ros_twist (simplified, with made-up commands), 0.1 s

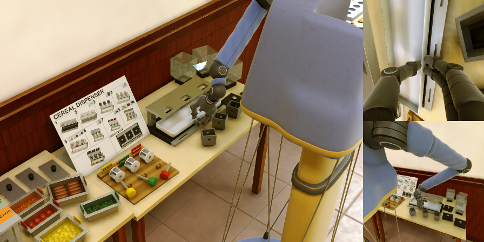R 608 -185 57, 48 -5 -87, -87 3 -48, 0, tips 0 -14 177, 15 9 178, -15 9 178. Base. Camera -559 1402 1522, 50 -62 -60, -78 -63 1

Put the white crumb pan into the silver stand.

twist: {linear: {x: 0.008, y: 0.001, z: -0.019}, angular: {x: -0.02, y: 0.00, z: 0.05}}
gripper: {position: 0.000}
thumb: {thumb_x: 0.000, thumb_y: 0.000, thumb_z: 0.000}
index: {index_x: 0.000, index_y: 0.000, index_z: 0.000}
middle: {middle_x: 0.000, middle_y: 0.000, middle_z: 0.000}
cmd_vel: {linear: {x: 0.000, y: 0.000}, angular: {z: 0.00}}
